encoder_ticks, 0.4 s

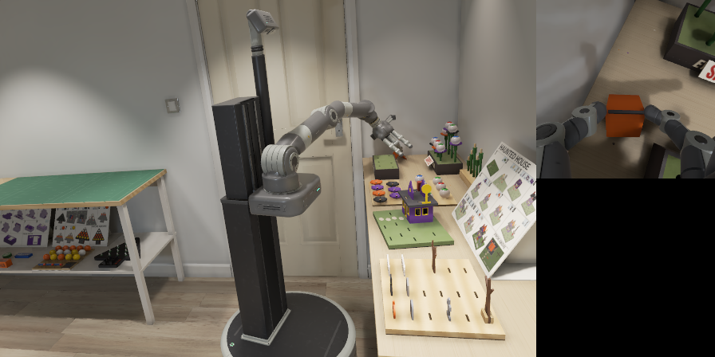R joints -83 72 -16 30 -33 66 125, 353 839 68, 52 29 -81, 54 -84 5, 50, tips 0 -38 176, 30 124 157, 0 35 178, -30 124 157. Torso joints 659. Base. Camera 685 -1289 649, -45 84 -31, 89 43 -12
1104,2868,1864,2388,1675,2795,3474,50,0,-38,176,30,124,157,0,35,178,-30,124,157,659,0,0,2048

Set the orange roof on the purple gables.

1099,2849,1863,2411,1675,2789,3478,29,0,-27,174,30,118,162,0,18,174,-30,118,162,659,0,0,2048
